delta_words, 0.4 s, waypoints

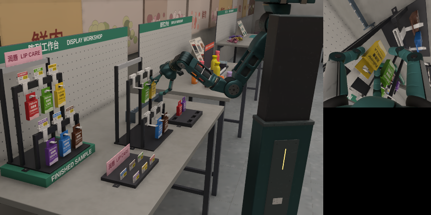R -18 452 1675, -56 80 21, 6 29 -95, 66, tips 0 -42 153, 35 20 152, -36 21 153. Base. Camera 700, 1 32 95, 100 -3 0

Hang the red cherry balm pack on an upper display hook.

R right 11 up 6 near 4 tipaway 0 open 1t500499500i501501500m499500500 B500500500
